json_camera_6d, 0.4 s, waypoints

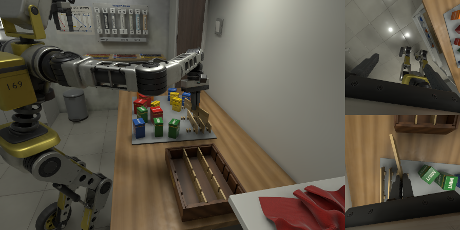R 99 -34 832, 5 95 31, -88 19 -43, 4. L -572 -460 1021, -4 88 47, 83 29 -47, 110. Base. Camera 507, 4 -88 -47
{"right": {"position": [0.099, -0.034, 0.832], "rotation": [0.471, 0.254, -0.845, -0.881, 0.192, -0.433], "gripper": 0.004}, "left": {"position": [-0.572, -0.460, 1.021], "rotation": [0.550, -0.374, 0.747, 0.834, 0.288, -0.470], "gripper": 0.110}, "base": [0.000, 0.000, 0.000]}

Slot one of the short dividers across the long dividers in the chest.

{"right": {"position": [0.128, 0.025, 0.723], "rotation": [0.803, 0.102, -0.587, -0.580, 0.360, -0.730], "gripper": 0.000}, "left": {"position": [-0.573, -0.461, 1.021], "rotation": [0.550, -0.375, 0.746, 0.834, 0.288, -0.470], "gripper": 0.110}, "base": [0.000, 0.000, 0.000]}
